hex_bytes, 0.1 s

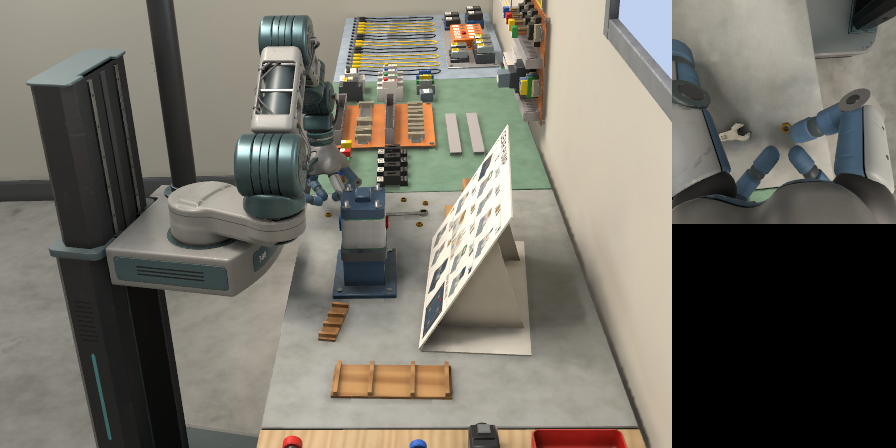R -63 894 1885, 5 99 -9, -44 11 89, 128, tips 0 -126 136, 21 0 125, 0 21 124, -21 0 125. Base. Camera 1713, -2 44 90, 100 5 0

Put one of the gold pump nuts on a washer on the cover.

80080F86B806807810342800800800800800800800800800800800800800800800
